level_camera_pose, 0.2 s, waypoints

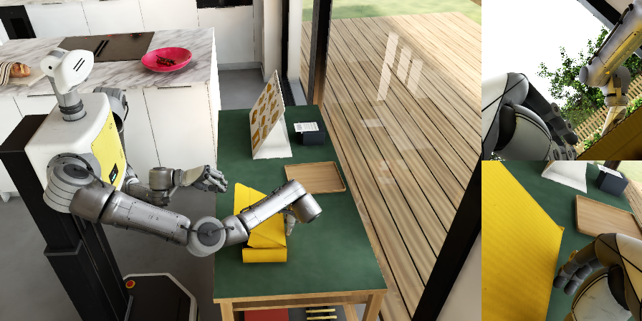R 121 1082 976, -24 97 0, 20 5 98, 44, tips 14 21 134, 25 80 136, 7 81 135, -11 43 72. L -112 926 1029, 81 59 -1, -58 81 12, 0, tips 17 -40 134, 26 -55 136, 7 -55 136, -11 -43 71. Base. Camera 1967, -3 61 79, 100 5 0
R530770494476597500520505598044t500500500i500500500m500500500r500500500 L472732507581559499442581512000t500500500i500500500m500500500r500500500 B500500500

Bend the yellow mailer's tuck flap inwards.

R530771494476597500520505598044r500500501 L475734500582558499442582503000t500499500i500499500
